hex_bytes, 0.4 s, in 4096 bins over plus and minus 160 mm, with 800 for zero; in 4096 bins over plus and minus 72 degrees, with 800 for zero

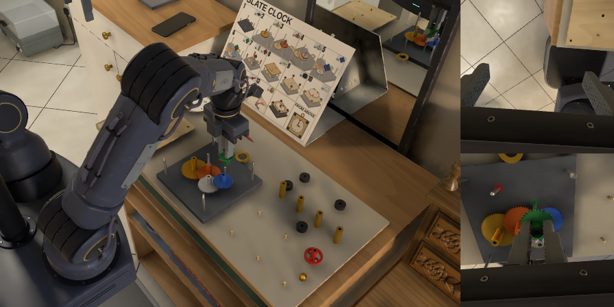R -4 784 780, 0 100 -1, 65 -1 -76, 13. L -392 576 1096, 0 100 0, 65 0 -76, 110. Base. Camera 914, 1 71 70, 100 -1 0

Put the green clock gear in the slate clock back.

7FF7E388D800800800FF6800800800800800800000800800800
